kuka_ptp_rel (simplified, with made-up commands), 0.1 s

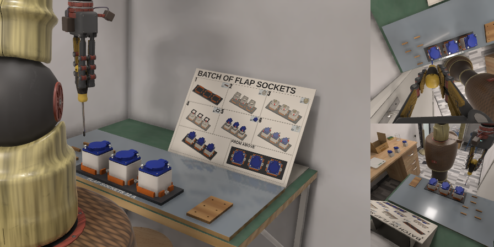R joints -39 17 21 86 0 57 -126, 503 380 286, 0 0 -100, -27 -96 0, 31. Torso joints 280. Camera -309 -507 559, 79 53 -31, 57 -82 5

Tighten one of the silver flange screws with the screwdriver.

PTP_REL {A1 0.01, A2 0.19, A3 0.16, A4 -0.01, A5 -0.03, A6 -0.29, A7 -3.67}
GRIP(21.6)
